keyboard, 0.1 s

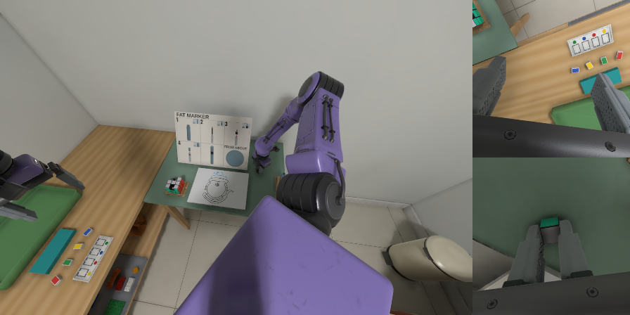R 131 751 496, 0 100 0, 60 0 -80, 20. L -456 378 160, 0 100 0, -64 0 -77, 94. Base. Head -50 52. Camera 1530, 0 79 61, 100 0 0

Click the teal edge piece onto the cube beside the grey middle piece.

R> a4 r11 s1 e1 x20
